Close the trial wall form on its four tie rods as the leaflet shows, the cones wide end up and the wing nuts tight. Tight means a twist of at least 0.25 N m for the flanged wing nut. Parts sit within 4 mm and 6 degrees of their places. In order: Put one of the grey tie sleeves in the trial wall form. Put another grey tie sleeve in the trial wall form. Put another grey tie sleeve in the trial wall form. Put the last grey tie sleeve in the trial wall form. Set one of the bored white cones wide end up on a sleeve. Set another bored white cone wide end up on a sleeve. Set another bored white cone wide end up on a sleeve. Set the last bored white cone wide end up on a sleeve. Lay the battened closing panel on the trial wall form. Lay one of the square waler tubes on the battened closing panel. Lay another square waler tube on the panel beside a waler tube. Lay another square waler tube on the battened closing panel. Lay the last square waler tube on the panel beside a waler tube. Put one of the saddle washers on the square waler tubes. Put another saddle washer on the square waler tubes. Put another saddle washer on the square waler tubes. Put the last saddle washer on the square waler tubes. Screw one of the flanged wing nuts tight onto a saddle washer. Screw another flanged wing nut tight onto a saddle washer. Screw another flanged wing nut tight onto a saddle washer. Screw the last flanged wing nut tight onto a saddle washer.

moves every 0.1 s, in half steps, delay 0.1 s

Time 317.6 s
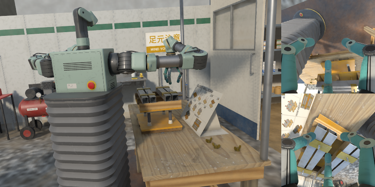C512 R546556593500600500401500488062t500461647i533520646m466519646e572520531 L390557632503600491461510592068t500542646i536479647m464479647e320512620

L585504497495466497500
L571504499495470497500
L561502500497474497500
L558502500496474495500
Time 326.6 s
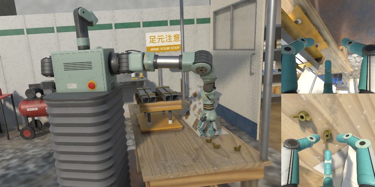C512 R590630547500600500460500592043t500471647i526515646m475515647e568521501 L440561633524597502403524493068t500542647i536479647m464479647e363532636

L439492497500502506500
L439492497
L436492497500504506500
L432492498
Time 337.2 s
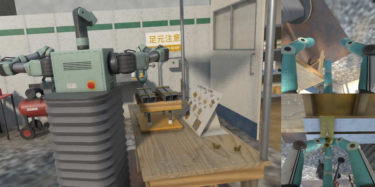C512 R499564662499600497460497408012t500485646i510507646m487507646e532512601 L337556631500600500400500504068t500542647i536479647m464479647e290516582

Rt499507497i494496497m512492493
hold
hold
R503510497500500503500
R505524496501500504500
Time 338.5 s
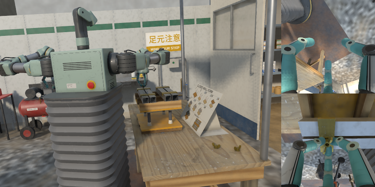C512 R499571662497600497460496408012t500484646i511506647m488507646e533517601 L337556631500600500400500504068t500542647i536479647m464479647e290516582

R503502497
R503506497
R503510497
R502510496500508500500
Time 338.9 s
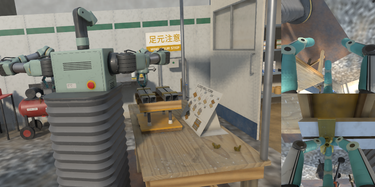C512 R500571662497600497461496408012t500484646i511506647m488507646e533518601 L337556631500600500400500504068t500542647i536479647m464479647e290516582

R500506497501548502500t499508497i493498497m510491494
R499504496501592502500
R499500496501630502500
R499500496500648500500t499508496m511489492e497540500
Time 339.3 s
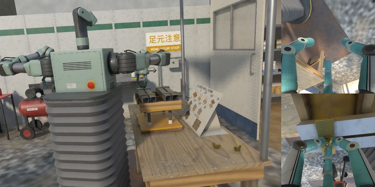C512 R499573662496600498444496417012t500485646i511507647m488508646e534520600 L337556631500600500400500504068t500542647i536479647m464479647e290516582

R499498496500654500500
R497498497500656500500t499508496i492497496
R497498497500656500500t499509496
R497498497501650502500t499507497i494498497m508492495
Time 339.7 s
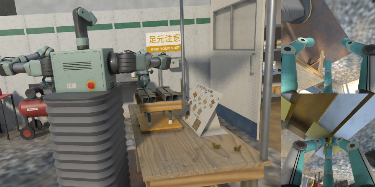C512 R499573662496600501402497481012t500485646i510506647m488508646e534525600 L337556631500600500400500504068t500542647i536479647m464479647e290516582

R499498496501612502500t500502499i498499499m503497498
R500498497t500499500i501501500m499500500e496508501
Rt500498500i502502500m498501500e495498504
Rt500497500i503502500m497501500
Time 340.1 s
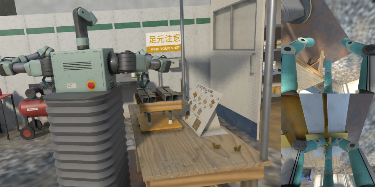C512 R499573662498600504411496546014t500484646i511506647m488509646e534529600 L337556631500600500400500504068t500542647i536479647m464479647e290516582

Rt500496500i504503500m496501500
R503498497t500488500i513507500m488505500
R503498497500500500500t500483500i518510500m479510499
Rt500487500m479510499
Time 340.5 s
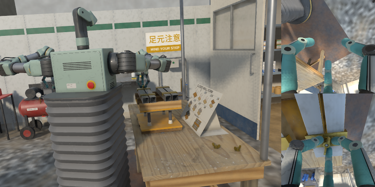C512 R498573662498600503413496549026t500477646i516510646m483511646e534529600 L337556631500600500400500504068t500542647i536479647m464479647e290516582

Rm490505500
Rm499500501
Rm503498501
hold
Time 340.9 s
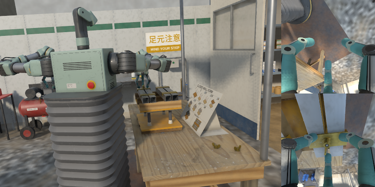C512 R499573662498600503413497549058t500465646i531518646m466519646e534529600 L337556631500600500400500504068t500542647i536479647m464479647e290516582

R500496497
R497496497m501500500e494490508
R496494498499500498500
R493494498
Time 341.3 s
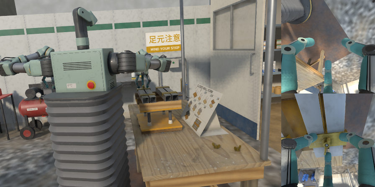C512 R498573662498600503413497549056t500464646i531518646m468518647e534528600 L337556631500600500400500504068t500542647i536479647m464479647e290516582

R490494498497500500500
R490492498497500500500
R489492499e486482512
R489492499497500497500e485476513
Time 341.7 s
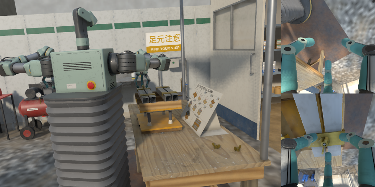C512 R497572662499600502413498549056t500464646i531518646m469518647e533527601 L337556631500600500400500504068t500542647i536479647m464479647e290516582

R489492499
R486492499497500497500
R472494495
R458496494
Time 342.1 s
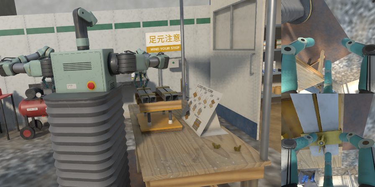C512 R495572662500600501413500549056t500464646i531518646m469518647e531524602 L337556631500600500400500504068t500542647i536479647m464479647e290516582

R450498507
R453498525
R473498545
R495498555t500504499
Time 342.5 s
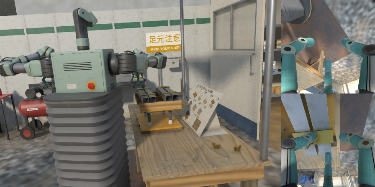C512 R489571663500600500413500549058t500461647i531518646m469518647e527523605 L337556631500600500400500504068t500542647i536479647m464479647e290516582

R525498547t500506499
R550498533
R561500503
R560500477
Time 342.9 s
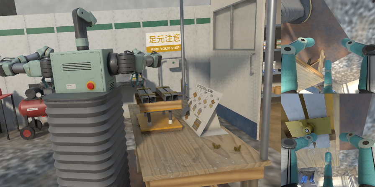C512 R489571671500600500413500549055t500466646i531518646m469518647e521521608 L336556631500600500400500504068t500542647i536479647m464479647e290516583

R540500452
R514500440t500495501
R483500444t500493502
R460500458t500491502
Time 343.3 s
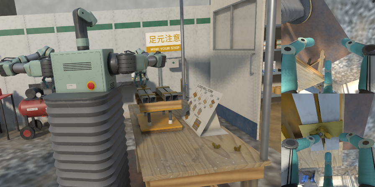C512 R495571667500600501413500549052t500471645i531518646m469518647e528522604 L337556632500600500400500504068t500542647i536479647m464479647e290516583

R447502482t500490503
R444502509t500492502
R464498537t500499500
R488498553t500503499
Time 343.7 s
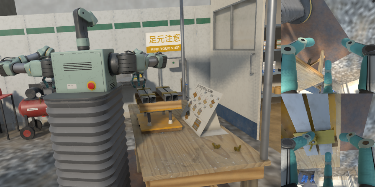C512 R489572663501600500413500549060t500458648i531518646m469518647e527523605 L337556631500600500400500504068t500542647i536479647m464479647e290516582

R518500551t500506499
R545500543t500508499
R563502517t500506499
R563500487t500505499
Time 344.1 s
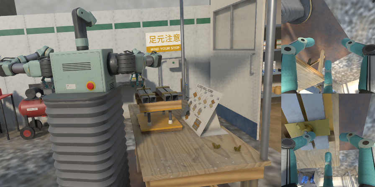C512 R488571670500600499413501550058t500461647i531518646m469518647e521521608 L336556631500600500400500504068t500542647i536479647m464479647e290516583

R548500458
R522498441t500497501
R490498440t500495501
R465498451t500494502
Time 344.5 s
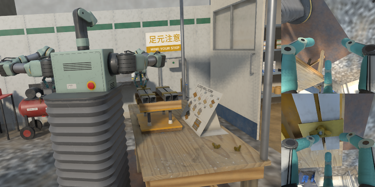C512 R495572668500600500413500549053t500470645i531518646m469518647e528522605 L337556632500600500400500504068t500542647i536479647m464479647e290516583

R448500477t500494501
R443500505t500497501
R457500533
R480500550t500503500
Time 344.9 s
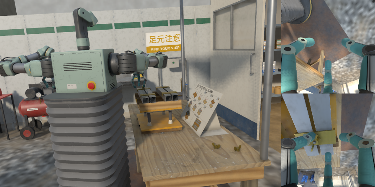C512 R490572663500600500413500549059t500460647i531518646m469518647e528523604 L337556631500600500400500504068t500542647i536479647m464479647e290516582

R508498552t500505499
R537500545t500507499
R558500521t500505499
R564500494t500504499
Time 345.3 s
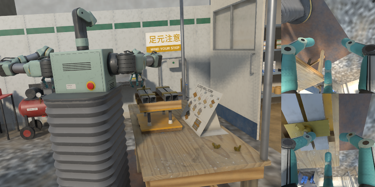C512 R488572670500600499413501550057t500462647i531518646m469518647e521521608 L336556631500600500400500504068t500542647i536479647m464479647e290516583

R552500465e547512475
R529498445t500497500e550520469
R497498439t500495501e539520474
R471498446t500493501
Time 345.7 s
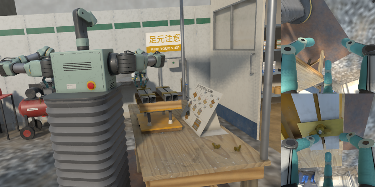C512 R495572668500600500413500549052t500470645i531518646m469518647e527522605 L337556632500600500400500504068t500542647i536479647m464479647e290516583

R451500468t500492502
R444502493t500492502
R453500525
R471500546t500502500
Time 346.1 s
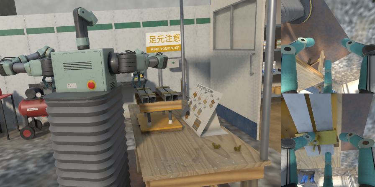C512 R490572663501600501413500549059t500459647i531518646m469518647e528524604 L337556631500600500400500504068t500542647i536479647m464479647e290516582

R501500552t500505499
R528500550t500507499
R550500539t500508499
R554500516
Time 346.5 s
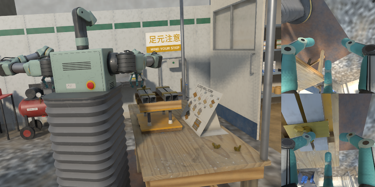C512 R487572669500600499413501550059t500460647i531518646m469518647e521522608 L336556631500600500400500504068t500542647i536479647m464479647e290516582

R549500492
R543498473
R530498461t500497501
R519498454t500496501
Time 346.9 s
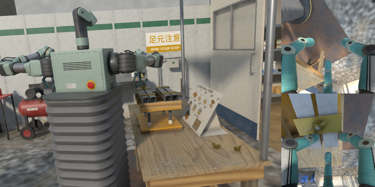C512 R494572671500600500413500549054t500468646i531518646m469518647e524522607 L337556632500600500400500504068t500542647i536479647m464479647e290516583

R508498464t500495501
Rt500495501
Rt500496501
Rt500496500
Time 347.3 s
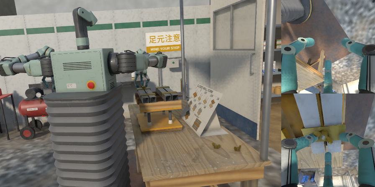C512 R497572666500600500413500549056t500465647i531518646m469518647e529523604 L337556631500600500400500504068t500542647i536479647m464479647e290516582

Rt500497500
hold
R502498493
R499498487t500499500
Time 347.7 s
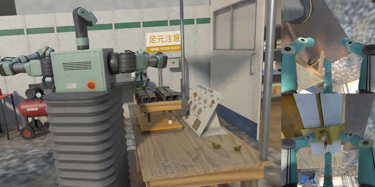C512 R496573666500600500413500549057t500463647i531518646m469518647e529523603 L337556632500600500400500504068t500542647i536479647m464479647e290516582

R494498481
R490498477
R485498476t500500501
hold
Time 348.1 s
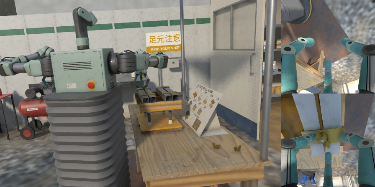C512 R496573664500600500413500549057t500463647i531518646m469518647e530523603 L337556631500600500400500504068t500542647i536479647m464479647e290516582

R491498487t500501500
hold
Rt500502499
hold
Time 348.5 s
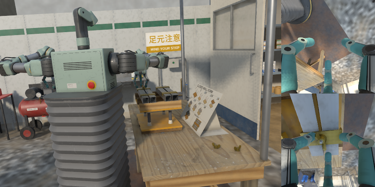C512 R495572663501600501412500548058t500462647i531518646m469518647e531523602 L337556632500600500400500504068t500542647i536479647m464479647e290516582

Rt500503499
hold
R491498489
R487496488t500503500
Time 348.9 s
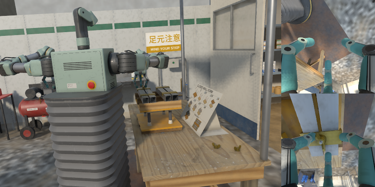C512 R495573663501600501412500548057t500463647i531518646m469518647e531523602 L337556632500600500400500504068t500542647i536479647m464479647e289516582

R481498487
R477498489t500504500
R479498489
R482498489t500505499
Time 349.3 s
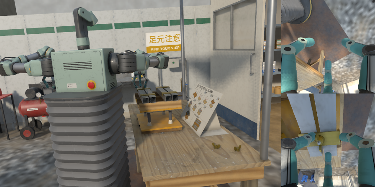C512 R494572662501600501412500548058t500462647i531518646m469518647e531523602 L337556632500600500400500504068t500542647i536479647m464479647e289516582

Rt500506498
Rt500507498
Rt500508498
Rt500509498
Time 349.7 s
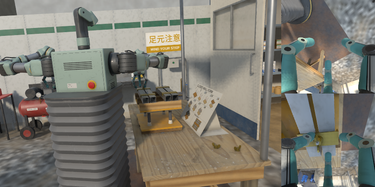C512 R493573662501600501412500548059t500460647i531518646m469518647e530523603 L337556632500600500400500504068t500542647i536479647m464479647e289516582

Rt500510498
R485498492
R475498495t500511498
R470498497t500511498
